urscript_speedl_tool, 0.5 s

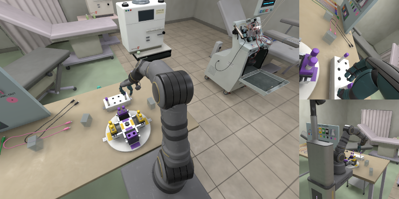R -137 524 503, 0 100 -1, -98 0 21, 28, tips 13 19 104, 18 60 106, 3 60 105. Base. Camera 672, 0 76 66, 100 0 0

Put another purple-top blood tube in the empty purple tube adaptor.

speedl(in_tool([-0.041, 0.045, 0.068, 0.01, 0.00, 0.14]), a=5)
rq_move(174)
set_thumb([0.000, 0.007, 0.000])
set_index([0.000, -0.007, 0.000])
set_middle([-0.002, -0.004, 0.000])
set_base([0.000, 0.000, 0.000])
